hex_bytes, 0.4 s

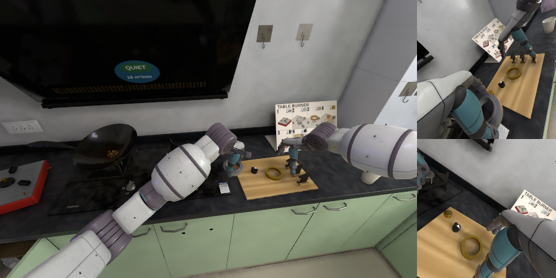R 378 604 647, -1 100 -1, -15 1 99, 115, tips 21 -10 153, 30 125 155, 6 126 154. L 116 573 584, 2 100 1, -45 2 -89, 82, tips 21 -5 153, 30 -107 155, 5 -108 154. Base. Head 4 36. Camera 1546, 0 59 81, 100 0 0

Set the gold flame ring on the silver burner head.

8C29C2A4780080080009580080080080080080080080080041AAC95428007F26996F5800800800800800800800800800800800800800800
